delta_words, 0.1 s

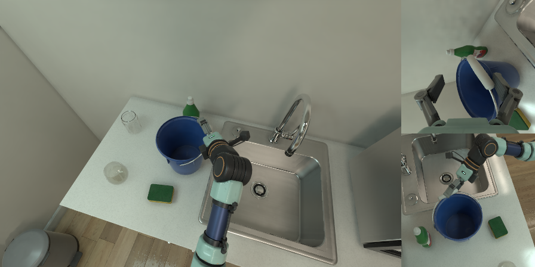R 19 551 361, -24 55 80, 36 82 -45, 96. Camera 792, 0 84 55, 100 0 0

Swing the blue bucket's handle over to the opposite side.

R left 19 up 29 near 2 tipaway 2 ccw 4 tipright 7
